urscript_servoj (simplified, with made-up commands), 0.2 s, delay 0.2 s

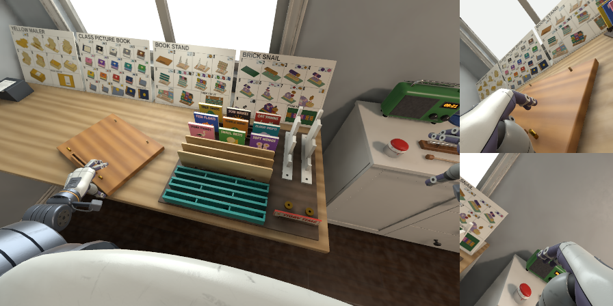R joints -28 64 30 130 36 -43 37, 501 -405 288, 53 0 -85, 85 0 53, 96, tips 15 -12 123, 21 106 124, 4 106 125, -13 107 122, -28 104 102. L joints -47 29 35 110 37 -16 8, 338 556 51, 43 15 -89, -84 -31 -45, 96, tips 15 12 123, 23 -105 125, 6 -106 126, -10 -40 66, -22 -39 60. Torso joints 718. Base. Head 14 53. Camera 122 18 661, 59 15 -80, 24 -97 0
right: servoj([-0.4934, 1.1166, 0.5265, 2.2730, 0.6297, -0.7467, 0.6497])
right: rq_move(0)
right: set_thumb([0.015, -0.012, 0.123])
right: set_index([0.021, 0.106, 0.124])
right: set_middle([0.004, 0.106, 0.125])
right: set_ring([-0.013, 0.107, 0.122])
right: set_little([-0.028, 0.104, 0.102])
left: servoj([-0.8170, 0.5089, 0.6102, 1.9284, 0.6490, -0.2867, 0.1432])
left: rq_move(0)
left: set_thumb([0.015, 0.012, 0.123])
left: set_index([0.023, -0.105, 0.125])
left: set_middle([0.006, -0.106, 0.126])
left: set_ring([-0.010, -0.040, 0.066])
left: set_little([-0.022, -0.039, 0.060])
set_torso([0.718])
set_base([0.000, 0.000, 0.0000])
set_head([0.2431, 0.9212])

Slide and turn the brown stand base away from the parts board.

right: servoj([-0.4887, 1.1212, 0.5183, 2.2645, 0.6300, -0.7412, 0.6514])
left: servoj([-0.7542, 0.5822, 0.4990, 1.9416, 0.6487, -0.2939, 0.1237])
left: rq_move(5)
left: set_thumb([0.017, 0.011, 0.123])
left: set_index([0.024, -0.106, 0.125])
left: set_middle([0.006, -0.107, 0.126])
left: set_little([-0.021, -0.039, 0.059])
set_base([0.000, 0.000, 0.0004])
